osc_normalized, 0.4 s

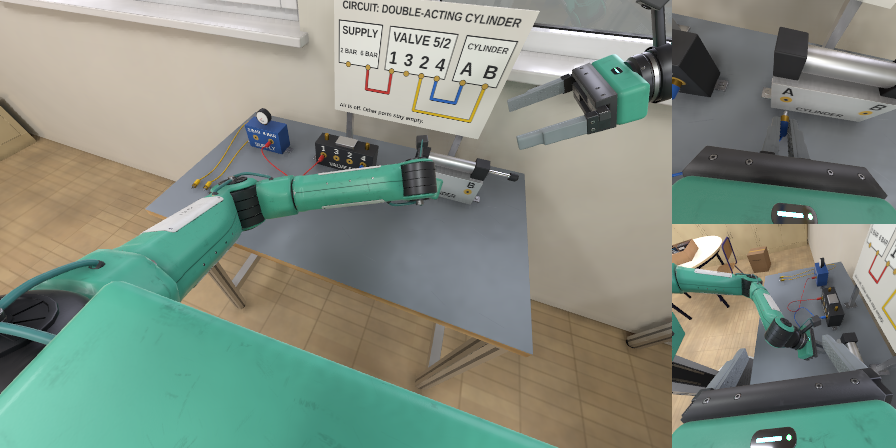R 590 -127 343, -5 82 -56, 100 4 -4, 110. L 704 -10 59, 70 -5 -71, -6 -100 0, 12. Base. Camera 128 23 571, 58 20 -79, 33 -95 0

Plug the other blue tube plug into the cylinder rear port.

[0.000, 0.000, 0.000, 0.000, 0.000, 0.000, -1.00, 0.029, 0.004, -0.011, 0.000, 0.000, 0.000, 1.00, 0.000, 0.000, 0.000]
